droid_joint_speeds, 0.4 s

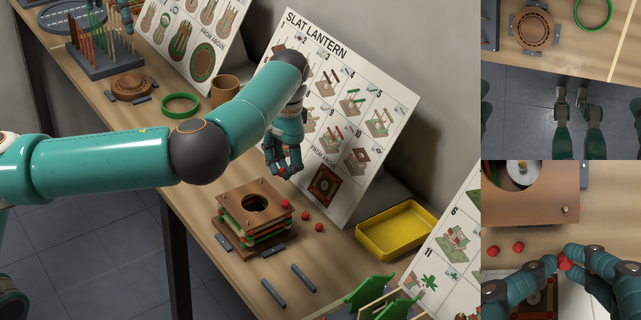R joints 119 78 -91 80 104 -84 -56, 591 -350 90, 1 0 -100, 12 99 0, 5, tips 0 -11 145, 12 11 146, -12 12 147. L joints 136 61 -75 91 -67 104 -27, 509 129 263, 0 0 -100, 0 -100 0, 126, tips 0 75 145, 12 -74 147, -12 -74 147. Torso joints 359. Base. Camera -110 -1078 953, 49 60 -64, 77 -63 0

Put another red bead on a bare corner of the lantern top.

[0.07, 0.21, 0.06, 0.40, 0.01, -0.08, 0.21, 1.00, 0.000, 0.000, 0.000, 0.000, 0.000, 0.000, 0.000, 0.000, 0.000, 0.00, 0.00, 0.00, -0.01, 0.00, 0.00, -0.01, 0.00, 0.000, 0.000, 0.000, 0.000, 0.000, 0.000, 0.000, 0.000, 0.000, 0.000, 0.000, 0.000, 0.000]
